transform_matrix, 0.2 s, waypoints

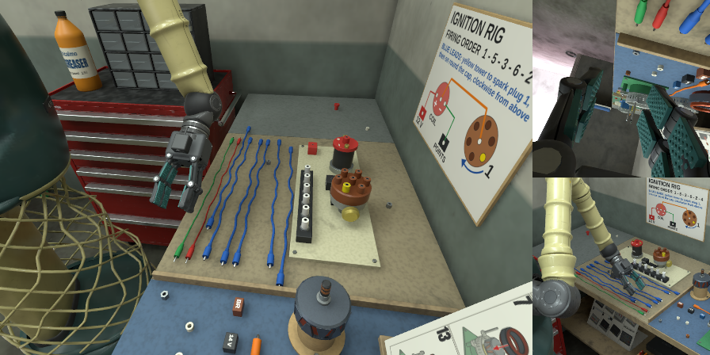R 471 -403 136, -47 -70 -53, 83 -55 0, 50. Base. Camera 507 -868 520, 27 75 -61, 94 -35 -1
matrix: 0.292 0.835 -0.467 0.471 0.448 -0.551 -0.704 -0.403 -0.845 -0.004 -0.534 0.136; gripper: 0.050
base: 0.000 0.000 0.000

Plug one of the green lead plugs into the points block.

matrix: 0.218 0.875 -0.432 0.463 0.409 -0.484 -0.774 -0.404 -0.886 -0.008 -0.463 0.102
